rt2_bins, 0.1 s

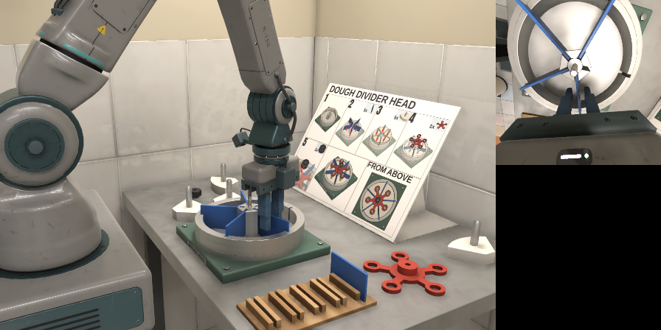R 454 57 887, 1 0 -100, 95 31 1, 22. Base. Camera 23 -659 1257, 45 84 -30, 88 -47 0

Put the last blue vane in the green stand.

0 128 127 137 128 129 127 205 128 128 128
